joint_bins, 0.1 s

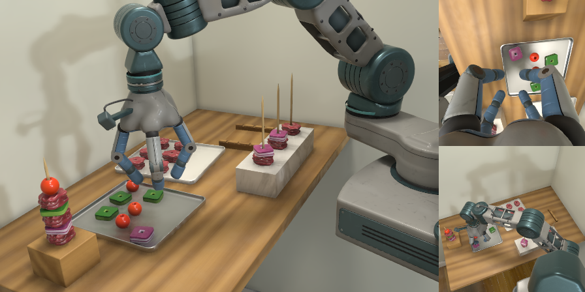R joints 15 -82 36 71 0 73 101, 399 390 122, 0 -1 -100, 84 -54 0, 48, tips 0 -34 157, 34 0 157, 0 34 157, -34 0 157. Torso joints 510. Base. Camera -252 828 507, 68 -62 -40, -69 -72 -5

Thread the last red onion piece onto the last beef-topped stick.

119 134 138 123 132 124 125 77 128 128 128 128 128 128 128 128 128 128 128 128 128 128 128 128
